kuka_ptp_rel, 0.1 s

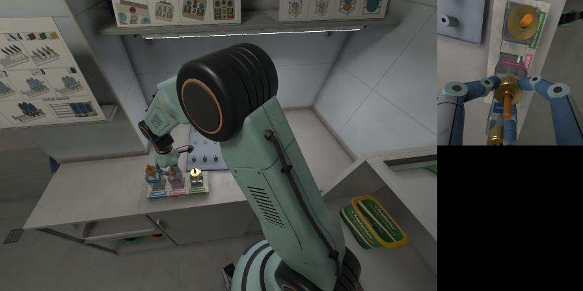R joints -26 31 100 -3 44 -117, 450 225 969, -1 0 -100, -82 57 1, 32, tips 0 -25 145, 18 12 145, -22 13 145. Torso joints 312. Base. Camera 41 181 1561, 61 -24 -76, -37 -93 0

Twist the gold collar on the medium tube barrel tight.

PTP_REL {A1 -0.01, A2 0.00, A3 0.08, A4 -0.02, A5 -0.10, A6 12.98}
GRIP(17.5)
SET_middle({middle_x 0.0, middle_y -2.0, middle_z -0.9})
